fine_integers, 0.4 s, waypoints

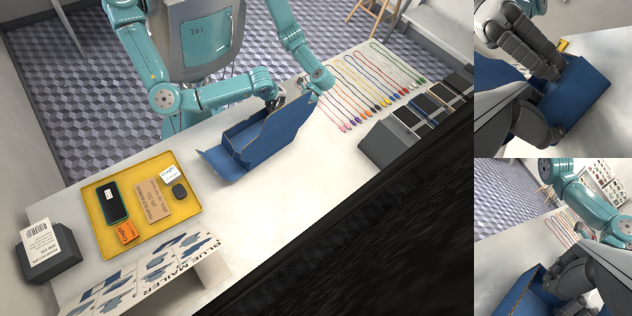R 436 95 81, 8 -3 -100, -10 99 -4, 0, tips 15 40 124, 21 50 125, 4 46 123. L 512 111 29, 20 -23 -95, -8 97 -25, 11, tips 15 -33 123, 20 -59 124, 4 -59 123. Base. Camera 892 -430 890, -38 32 -87, 56 83 6
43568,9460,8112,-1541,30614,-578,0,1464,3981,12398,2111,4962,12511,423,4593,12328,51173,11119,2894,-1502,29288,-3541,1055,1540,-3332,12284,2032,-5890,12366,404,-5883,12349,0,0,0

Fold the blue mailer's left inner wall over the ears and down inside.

43523,9440,6696,-1549,30669,-701,0,1488,4368,12282,2107,4801,12445,413,4934,12436,51152,11210,2366,-1518,29352,-3515,0,1634,-4093,12140,2027,-5390,12169,395,-5345,12220,-2,-2,-1
